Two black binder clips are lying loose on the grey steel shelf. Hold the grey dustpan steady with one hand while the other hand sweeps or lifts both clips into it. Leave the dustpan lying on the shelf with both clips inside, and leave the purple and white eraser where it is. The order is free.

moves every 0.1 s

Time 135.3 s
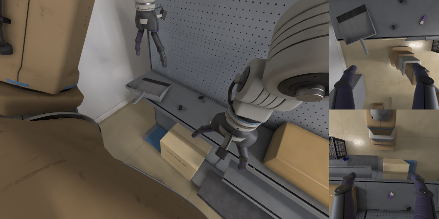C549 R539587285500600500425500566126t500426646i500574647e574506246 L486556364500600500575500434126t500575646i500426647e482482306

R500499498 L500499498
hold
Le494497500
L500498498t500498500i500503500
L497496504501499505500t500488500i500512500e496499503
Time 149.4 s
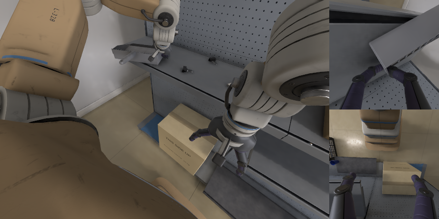C549 R536587281500600500425500566126t500426646i500574647e575509246 L496570404493565576420451535000t500507645i500491646e455503338

L499497499
hold
hold
L500497498
hold
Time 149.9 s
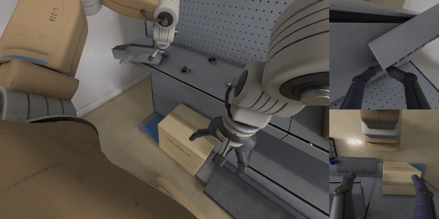C549 R536587281500600500425500566126t500426646i500574647e575509246 L496570404493565576420451535000t500507645i500491646e454503338

L500496498
L500489498
L500480498
L500472498
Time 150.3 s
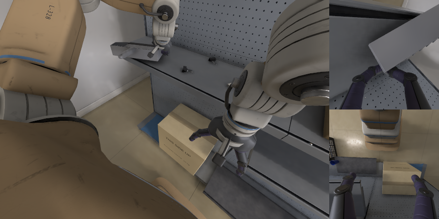C549 R536587281500600500425500566126t500426646i500574647e575509246 L496565404493565576420451535000t500507645i500491646e454501337

L500468497
L500470497e504488492
L500477498e505490493
L500486499
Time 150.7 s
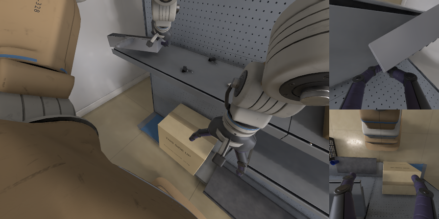C549 R536587282500600500425500566126t500426646i500574647e575509246 L496555404493565576420451535000t500507645i500491646e453496334

hold
L500498498501500502500
hold
hold
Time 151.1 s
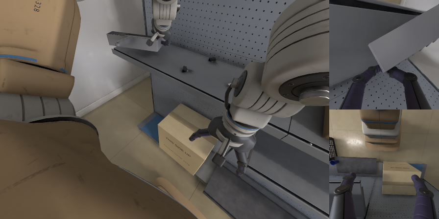C549 R536587281500600500425500566126t500426646i500574647e575509246 L496554404493565576421450535000t500507645i500491646e454496334

hold
hold
hold
hold
L500498498
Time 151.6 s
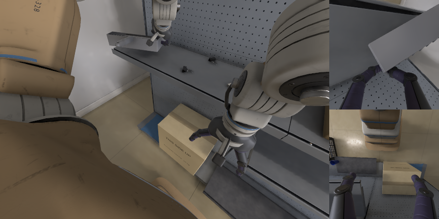C549 R536587281500600500425500566126t500426646i500574647e575509246 L496555404493565576421450535000t500507645i500491646e454496334

hold
hold
R502497498502498500500t500512500i500488500 L504497491501503501500
R503495497504495500500e507493494 L508496483501506501500
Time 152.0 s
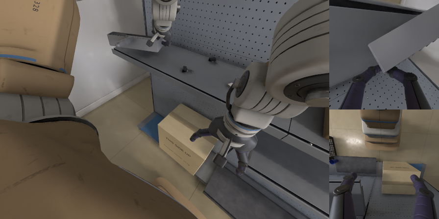C549 R537586281500600501423499564120t500432647i500568647e575509246 L497555402495564576422450537000t500507645i500491646e453496333

R505492495505492500500t500511500i500489500e510487490 L514494473501509501500
R507491494506489500500t500507499i500490499e512483486 L518493466500513501500
R508489495507488501500t500506500i500489500e514483484 L522493460500516501500
R508489495508487501500t500506500i500489500e515483482 L524493457500517501500e495486488
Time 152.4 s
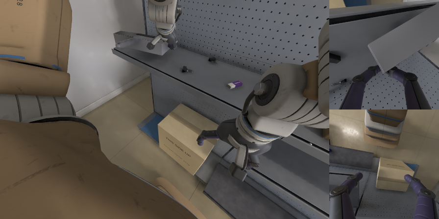C549 R539583280499599510415493552095t500442646i500554647e580503241 L505553389510564576430450551000t500507645i500491646e450493331

R508489495508487501500t500506500i500489500e514484482 L524494456500517501500e497485486
R509489494507487500500t500507500i500489500e515488482 L524494455500517501500e497488489
R509489494507488500500t500507500i500489500 L522495457500518501500e495493493
R508489494508488500500t500508500i500488500 L521496460500518501500e494495496
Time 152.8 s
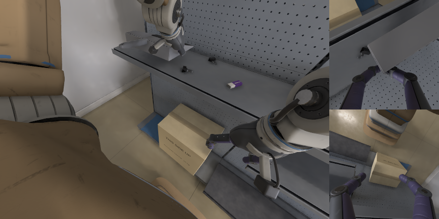C549 R543579279496598521407489534075t500450646i500542647e586497233 L515551372528564571445450567000t500507645i500491646e448487327

R509489494508487501500t500508500i500488500 L519497461500518501500e495499499
R509489495507487501500t500508500i500488500 L519497462500517501500e496501502
R509489495507487500500t500508500i500489500 L519498462501517501500e498500501
R508489495508488500500t500509500i500494500 L518498462501518501500e498500500
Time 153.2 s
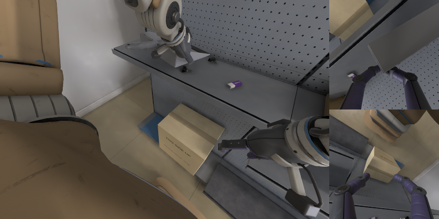C549 R546575278490595530402485515052t500460646i500529647e594496226 L524551356544565562464450578000t500507645i500491646e446487326

R508489495508487500500t500512500i500496500e522506484 L519498461501518501500e498500500
R509489495507488500500t500512500e522509484 L518498463500517500500e499500500
R510489495507487501500t500503499i500493498e522508482 L518498465500518501500e499501502
R509489495508487501500t500508497i500483495 L516497468501518501500e497503504
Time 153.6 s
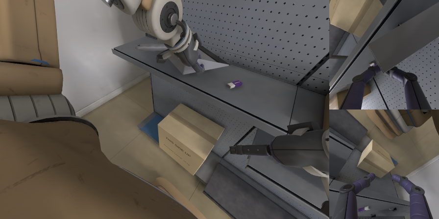C549 R550570277483591538401484495037t500470646i500524646e603499219 L531551342558565549485450585000t500507645i500491646e445487326

R508490495508488500500t500502500i500501500 L515498469501518500500e497505506
R508490495508488500500i500505501 L515499470500517500500e498507507
R509489495507488500500 L515498471500518500500e499507507
R509489495507487501500 L515498472501518500500e500508507
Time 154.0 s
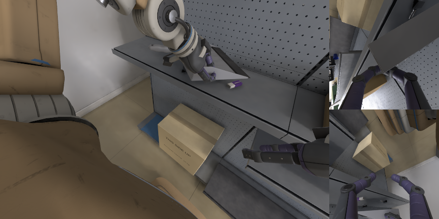C549 R553566275476587544404485476035t500473646i500525646e610501210 L538551329569565532506451587000t500508645i500491646e444489328

R508489495508487501500 L516497472501518500500e502508508
R508490495508487500500 L516498472501517500500e505508509
R509489495508488500500 L516498474501518500500e506508508
R509489495508487500500 L515498476501518499500e505510509
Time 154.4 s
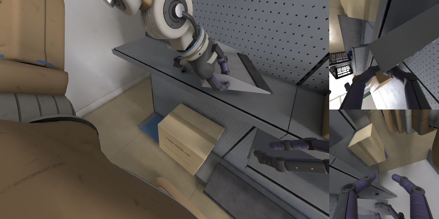C549 R557562274467581548410489458036t500473646i500526646e616506201 L545551318574566514528450582000t500507645i500491646e445492331

R508489496507487500500 L515498478501518499500e505511509
R508489496507488501500 L515498479500517499500e507511509
R508490496508488501500 L515498480500518500500e509510508
R509489496508487500500 L516498480501518500500e512510508
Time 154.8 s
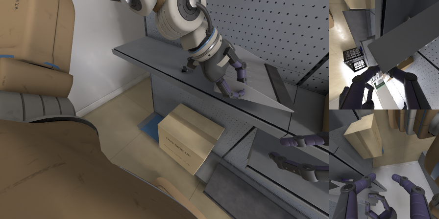C549 R560558272458576550419494441036t500473646i500526646e620511193 L552551309575566494548451573000t500507645i500491646e448496335

R508490496507487500500 L515499483501516499500e512509506
R507490496507489501500 L513500485501513499500e512507505
R505492497506491501500 L511501488501512499500e512507504
R503494498504493500500 L510501490501511499500e511507504
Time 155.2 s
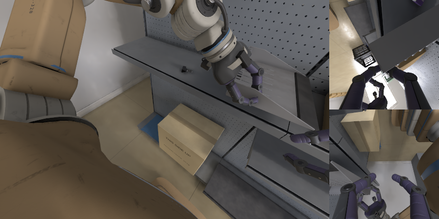C549 R563555271450571550429499429036t500473646i500526646e622515187 L557551303573565480561451562000t500507645i500492646e453499336

R501497499 L510503491500511499500e511508504
L509504492500510499500e512508504
L508507493501509499500e512509504
L507511493501507499500e511509504
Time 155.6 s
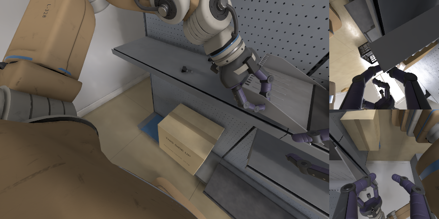C549 R563554271449570549430500428036t500473646i500526646e622515186 L561555300569566470569451553000t500507645i500492646e458502337

L504518496e509511505
L501522498e506512506
L499523499e505514507
L498521499e505514506
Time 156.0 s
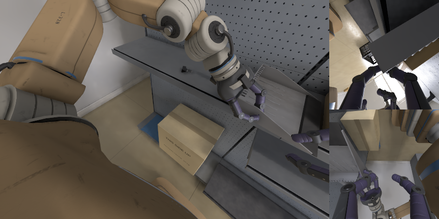C549 R563554271449570549430500428036t500473646i500526646e622515186 L562564299569565469570451552000t500507645i500491646e462506339

L498517499e503511505
L499513500e502509504
L499507500501501499500e501505502
Le500502501
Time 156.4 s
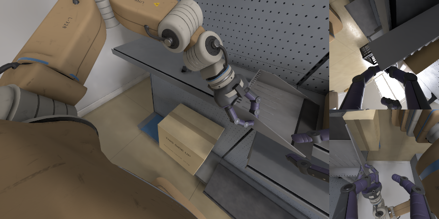C549 R563554271449570549430500428036t500473646i500526646e622515186 L562569299569565469570451552000t500507645i500491646e463510341

L498498499501500498500
hold
hold
hold
hold
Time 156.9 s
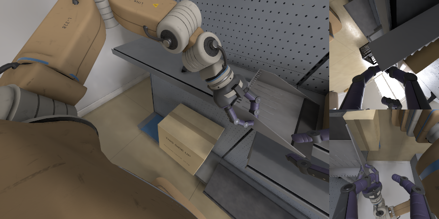C549 R563554271449570549430500428036t500473646i500526646e622515186 L562569299570565469569450552000t500507645i500491646e462510341

R498498499 L499498500
L499498501
R498498499
hold
hold
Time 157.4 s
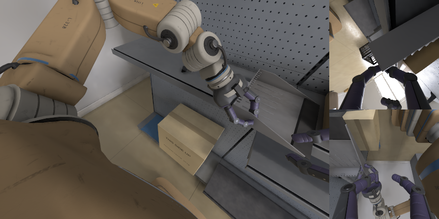C549 R563554271449570549430500428036t500473646i500526646e622515186 L562569300570565469569450552000t500507645i500491646e462510341

L499499499500500500500t500488494i500520490
Lt500501500i500501500
Lt500502500i500498500
Lt500504500i500496500
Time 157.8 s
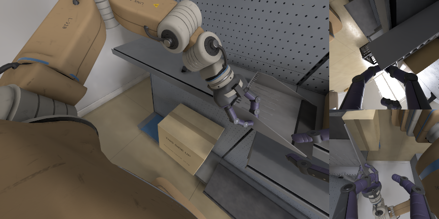C549 R563554271449570549430500428036t500473646i500526646e622515186 L562570300569565469570451552003t500510646i500490647e462510341

Lt500507500i500493500
Lt500508500i500492500
Lt500506500i500495500
Lt500502500i500498500
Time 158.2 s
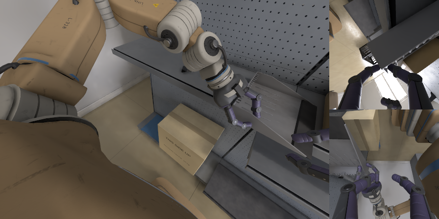C549 R563554271449570549430500428036t500473646i500526646e622515186 L562569300570565469569450552018t500517646i500483647e462510341

R501498502 L496493501t500510500i500490500
R506498506 L493481505t500514500i500486500
R511499512500499500500 L489468511501500499500
R517499519 L487459517502500498500
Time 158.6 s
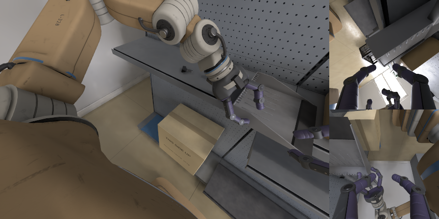C549 R565554274449570549431500428036t500473646i500526646e622515188 L560563302570564469569450552041t500530646i500472647e458507341

R521499523500499500500 L490460523508499493500i500497500e474485495
R522499524500499499500 L496470527517498486500e476490497
R520499521 L500478531524497481500e479498500
R515498515 L502484533527496480500e483505503
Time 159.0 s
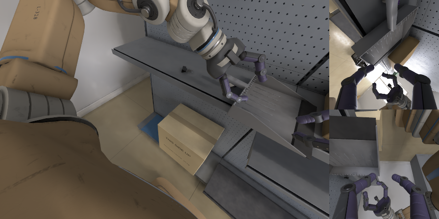C549 R574554283448571548432500426036t500473646i500526646e621514195 L558550313581556483558429541046t500532646i500469647e448504339

R509499508 L503486534529495480500
R503498503 L504488535529494481500
L504489535529492484500
L504489535530490486500
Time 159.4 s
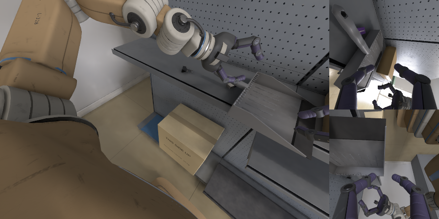C549 R577554286448571548432500427036t500473646i500526646e621514196 L560545329593535509534406510046t500532646i500469647e443508342

L504489534530487488500e509512506
L504489534529484490500e516511505
L505489534528481493500e524507503
L505491534527479497500e532503500
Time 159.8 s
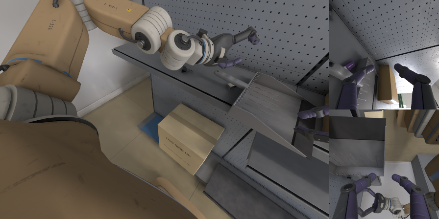C549 R577554286448571548432500427036t500473646i500526646e621514196 L562540344591512539523406476046t500532646i500469647e448512343

L506493534526476501500e541501497
L507496534523474504500e548511496
L509496534520475507500e548531501
L509498536515476511500
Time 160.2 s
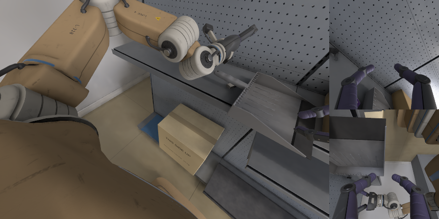C549 R577554286448571548432500427036t500473646i500526646e620514196 L565538360573498569539419456046t500532646i500469647e465517343

L507502537509478516500
L507506537504478521500
L506510533499480524500
R499499499 L505515528495481525500e546518477
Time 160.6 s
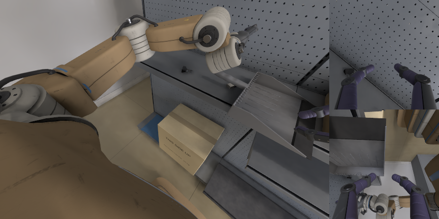C549 R577554286448571548432500427036t500473646i500526646e620514196 L568541375548509587571438467046t500532646i500469647e482533340

L503516522493484524500e539510476
L500518518491486524500e535502475
L497517515490488523500e530493474
L494516511489490522500e528484473
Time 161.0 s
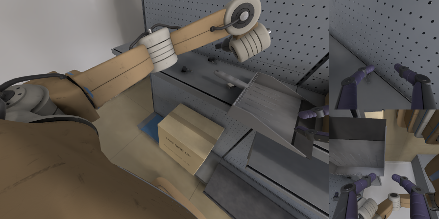C549 R577554286448571548432500427036t500473646i500526646e620514196 L568549384523532592593465489046t500532646i500469647e496535330

L492516509488492521500e525481472
L489515506488493520500
L488513504489495517500
L488510502491497513500
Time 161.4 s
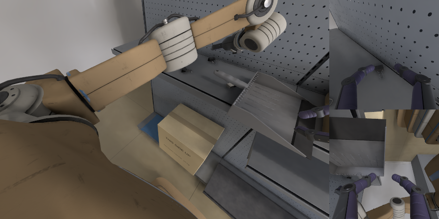C549 R577554286448571548432500427036t500473646i500526646e620514196 L564556387502550587600492503046t500532646i500469647e505527318

L491507501494498509500
hold
L496500499
hold
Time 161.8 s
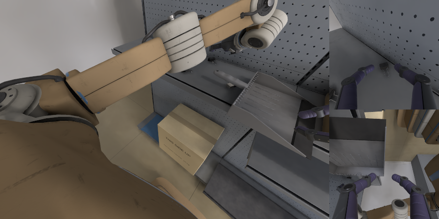C549 R577554286448571548432500427036t500473646i500526646e620514196 L563558388496554584600501505046t500532646i500469647e507526315

hold
hold
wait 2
L495499498
hold
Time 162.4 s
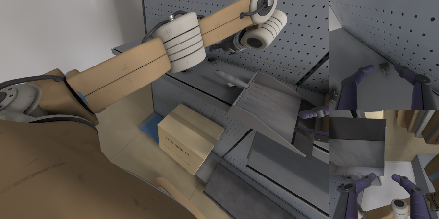C549 R577554286448571548432500427036t500473646i500526646e620514196 L562558388496554584600500505046t500532646i500469647e507526315

hold
hold
R495510503500499500500 L497510505
R492521507 L496521512
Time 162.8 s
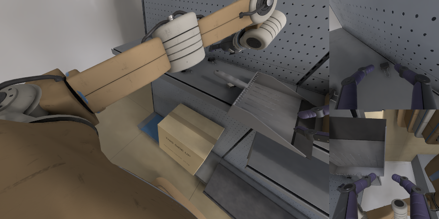C549 R576555286448571548432500427036t500473646i500526646e620515197 L562559389496554584600500505046t500532646i500469647e507527316

R490529510 L496529518499501500500
R490528510 L497528518
R490524508 L497524514
R492518506 L497518510
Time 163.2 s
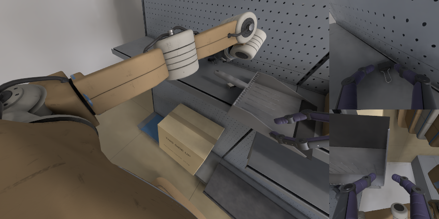C549 R573567290448571547433500426036t500473646i500526646e621520201 L562571396496555583600501504046t500532646i500469647e506533318

R495509502 L496509505
R497503500 L497503501
hold
hold
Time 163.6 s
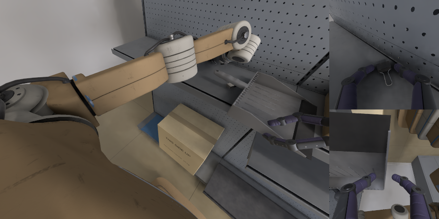C549 R572570291448571548433500426036t500473646i500526646e621522202 L562574397496555584600501504046t500532646i500469647e506535318

hold
Rt500505500i500496500 Lt500489500i500512500
hold
Rt500505500i500496500 Lt500489500i500511500
Rt500505500i500496500 Lt500498499i500504498
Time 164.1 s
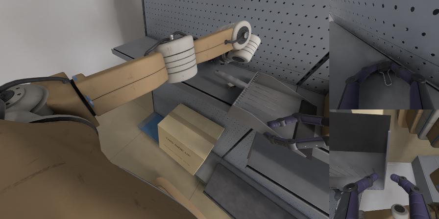C549 R572570291448571548433500426027t500478646i500522646e621522202 L562574397496555584600500504030t500523646i500476648e506535318

Rt500505500i500496500 Lt500496498i500509497
Rt500505500i500496500 Lt500493497i500513495
Rt500505500i500496500
Rt500505500i500496500 Lt500491498i500513496
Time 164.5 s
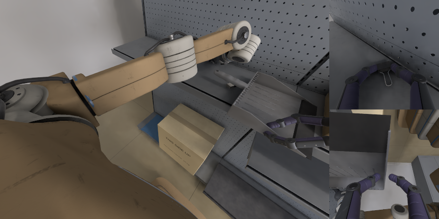C549 R572570291448571548433500426017t500484646i500518646e621522202 L562574397496555584600501504029t500523646i500478646e506535318

Rt500505500i500496500
Rt500505500i500496500
Rt500505500i500496500
Rt500505500i500496500
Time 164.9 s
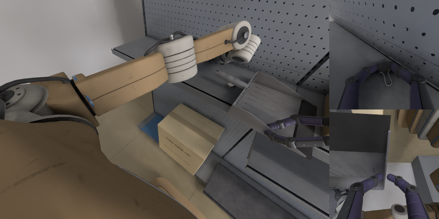C549 R572570291448571548433500426006t500490646i500513646e621522202 L562574397496555584600500504029t500523646i500478646e506535318

Rt500505500i500496500
Rt500504500i500496500
Rt500501500i500496500
Rt500502499i500498499
Rt500505497i500493497
Rt500509496i500489495
Rt500509496i500488495
Ri500488495
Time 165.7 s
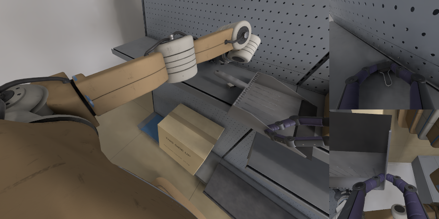C549 R572570291448571548433500426000t500495646i500510646e621522202 L562574397496555584600500504029t500523646i500478646e506535318

hold
hold
L499487494500501499500
L502475488500503499500
L506463480500504500500
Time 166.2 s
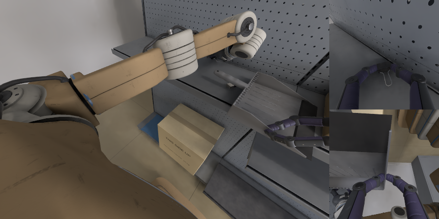C549 R572570291448571548433500426000t500495646i500510646e621522202 L563568395499555584600500501029t500523646i500478646e506533318

L511459473500506500500
L517465463500513500500
L520476456500521500500
L520489454500524500500
